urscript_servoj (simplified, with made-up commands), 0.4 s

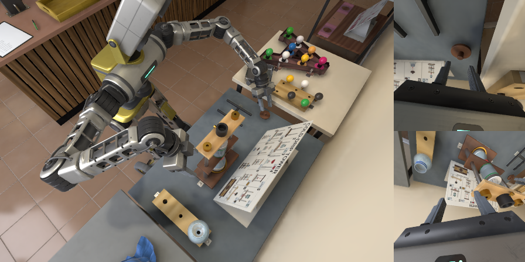R joints 128 65 -98 105 104 -86 19, 455 -280 1096, 41 17 -89, -38 92 0, 67. L joints 78 52 -95 78 92 -40 -11, 600 270 792, 48 -32 -82, 56 83 0, 41. Torso joints 331. Base. Camera 586 -487 1729, -23 43 -87, 90 44 -2
right: servoj([2.2353, 1.1391, -1.7059, 1.8384, 1.8151, -1.5085, 0.3364])
right: rq_move(100)
left: servoj([1.3583, 0.9055, -1.6535, 1.3575, 1.6015, -0.6945, -0.1840])
left: rq_move(161)
set_torso([0.331])
set_base([0.000, 0.000, 0.0000])

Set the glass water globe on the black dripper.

right: servoj([2.0857, 1.2895, -1.7503, 1.7878, 1.7026, -1.3728, 0.1564])
right: rq_move(93)
